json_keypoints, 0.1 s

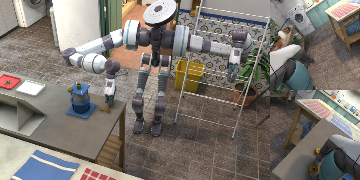R 610 -231 21, 0 0 -100, 100 -6 0, 9, tips 21 37 153, 23 80 154, 9 54 90. L 416 527 258, 0 0 -100, -100 0 0, 119, tips 21 14 152, 30 -130 154, 6 -130 154. Base. Camera 1956 128 1253, -77 -11 -63, -17 98 4
{"right": {"points": [610.2, -231.9, 141.1, 595.5, -230.4, 21.1, 624.8, -232.2, 21.0], "thumb": [21.1, 36.9, 152.9], "index": [23.2, 79.8, 154.4], "middle": [8.9, 53.6, 89.6]}, "left": {"points": [415.8, 527.2, 378.1, 346.3, 527.2, 258.1, 485.3, 527.2, 258.1], "thumb": [21.4, 13.6, 151.9], "index": [29.9, -129.6, 153.6], "middle": [5.8, -130.1, 154.5]}, "base": [0.0, 0.0, 0.000]}

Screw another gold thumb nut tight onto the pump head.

{"right": {"points": [610.2, -231.9, 143.0, 600.2, -230.7, 23.1, 620.1, -231.9, 23.0], "thumb": [22.3, 49.5, 149.5], "index": [25.2, 66.7, 150.9], "middle": [8.9, 53.6, 85.6]}, "left": {"points": [415.7, 527.2, 378.3, 346.3, 527.3, 258.2, 485.3, 527.2, 258.3]}, "base": [-0.2, -0.1, 0.000]}
